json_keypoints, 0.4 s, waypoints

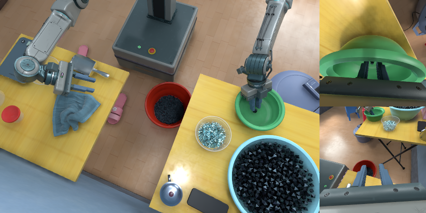R 678 32 186, -28 77 -58, 94 34 0, 30. L 480 659 35, 38 38 -84, -72 70 -1, 18. Camera 883 411 919, -28 -14 -95, -36 93 -3
{"right": {"points": [711.2, -60.0, 255.3, 654.1, 23.4, 186.1, 701.2, 40.6, 186.1]}, "left": {"points": [433.5, 612.8, 135.6, 466.0, 672.1, 34.6, 493.1, 645.6, 34.9]}}

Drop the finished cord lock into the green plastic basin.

{"right": {"points": [711.2, -60.2, 255.3, 654.1, 23.3, 186.1, 701.2, 40.4, 186.1]}, "left": {"points": [429.7, 609.2, 187.0, 461.6, 669.6, 86.5, 488.7, 643.1, 86.4]}}
